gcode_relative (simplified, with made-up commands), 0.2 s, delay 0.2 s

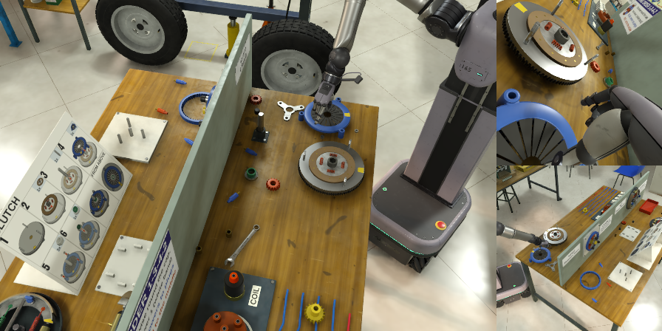R 428 -338 78, 1 0 -100, 99 17 1, 60, tips 13 -10 103, 13 89 104, 5 37 62, -8 34 55. Base. Camera 1463 281 1244, -46 -43 -78, -69 73 0

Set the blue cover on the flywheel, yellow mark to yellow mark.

G91 G1 X0.7 Y-0.4 Z0.3 A0.1 B-0.1 C0.1 S60.4
